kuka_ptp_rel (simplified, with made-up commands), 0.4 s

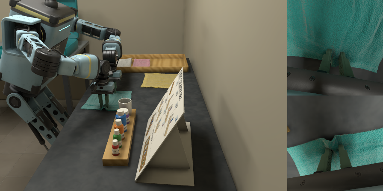R joints 103 56 -103 118 -107 73 -23, 410 -262 16, 0 0 -100, -100 4 0, 18. L joints 97 2 -96 88 73 -83 -5, 416 -72 16, 0 -1 -100, -100 4 0, 19. Torso joints 432. Base. Camera 736 -1515 624, -9 91 -40, 100 9 -2

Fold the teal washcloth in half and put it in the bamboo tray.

R: PTP_REL {A1 -0.14, A2 0.37, A3 0.08, A4 0.02, A5 0.15, A6 -0.41, A7 -0.37}
R: GRIP(11.2)
L: PTP_REL {A1 -0.02, A2 -0.01, A3 -0.09, A4 0.10, A5 -0.24, A6 0.06, A7 0.15}
L: GRIP(11.4)
